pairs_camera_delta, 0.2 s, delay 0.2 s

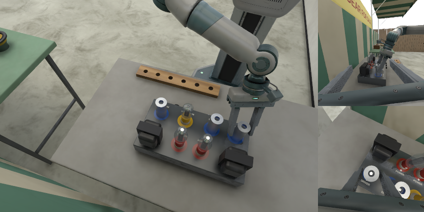R 285 89 634, 2 83 56, -100 2 1, 57. L 518 80 466, -99 -6 14, 11 -90 42, 128. Base. Camera 701, -2 -53 -85

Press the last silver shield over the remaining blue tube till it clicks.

R: position x=-2 y=-35 z=-58 | L: position x=+0 y=+0 z=+0 rotation rx=-0.1 ry=+0.0 rz=+0.0 | base forward=+0 left=+0 turn_left=+0.0
